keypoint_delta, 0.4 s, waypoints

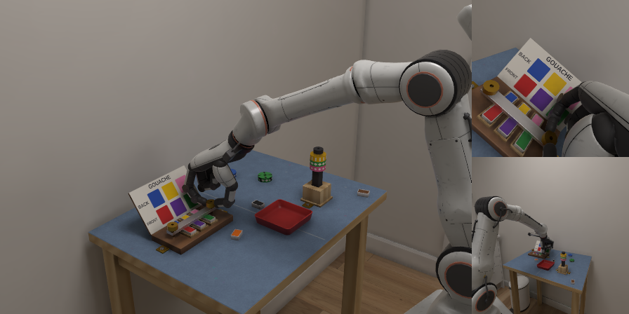R -82 702 1225, 0 100 -1, -85 1 53, 6, tips 22 46 153, 32 83 156, 9 64 89, -15 61 80, -31 59 72. Camera 739, -1 42 91, 100 3 0

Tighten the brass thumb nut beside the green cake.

R501500498491500501509500503t510520491i498480489m500500500r500500500l501500500
